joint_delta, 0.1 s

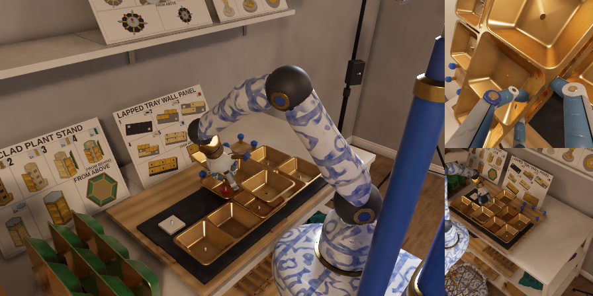R joints -43 29 -32 109 -19 55 -64, 474 -6 130, -1 -52 -85, 2 85 -52, 41, tips 0 9 135, 32 21 147, -33 21 147. Torso joints 519. Base. Camera -183 731 810, 60 -63 -50, -72 -69 1

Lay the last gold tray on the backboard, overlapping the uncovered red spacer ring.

R500500500500500500500497t500509492i497491499m502492499 B500508500
